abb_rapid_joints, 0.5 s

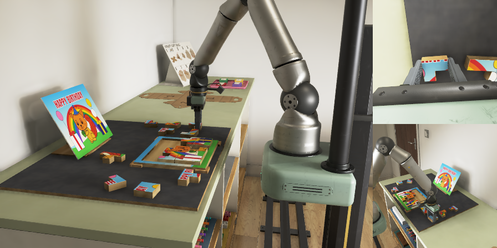R joints 33 25 0 120 0 35 -38, 404 -232 828, 0 0 -100, -9 100 0, 50. Torso joints 444. Camera 124 1250 1242, 21 -94 -26, -98 -22 0
MoveAbsJ [32.6,24.7,0.0,120.0,0.2,35.4,-38.2], vmax, fine, tool0;
g_MoveTo 50.1;
Set_torso [443.6];

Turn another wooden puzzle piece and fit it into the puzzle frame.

MoveAbsJ [31.9,18.8,4.5,121.1,-2.1,40.1,-48.4], vmax, fine, tool0;
g_MoveTo 41.1;
